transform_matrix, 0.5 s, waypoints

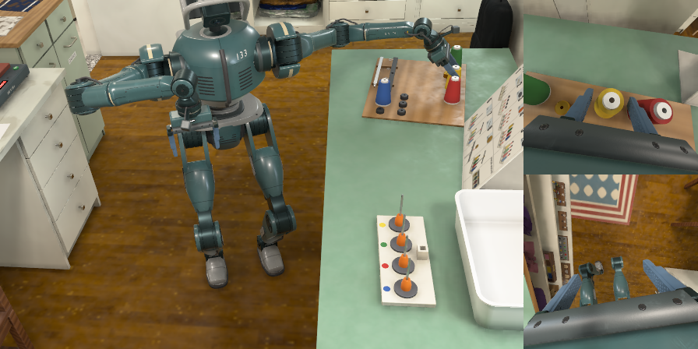R 392 -140 209, 0 0 -100, 0 -100 0, 110. L 62 854 85, 31 56 -77, 87 -50 -1, 62. Base. Camera 1728 -196 1168, -76 14 -63, 23 97 -7
right matrix: 1.000 0.000 0.000 0.392 0.000 -1.000 0.000 -0.140 0.000 0.000 -1.000 0.209; gripper: 0.110
left matrix: 0.385 0.868 0.313 0.062 0.662 -0.496 0.562 0.854 0.643 -0.009 -0.766 0.085; gripper: 0.062
base: 0.000 0.000 0.000

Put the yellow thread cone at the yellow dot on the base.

left matrix: 0.390 0.864 0.319 0.062 0.660 -0.503 0.558 0.853 0.643 -0.007 -0.766 0.078; gripper: 0.039
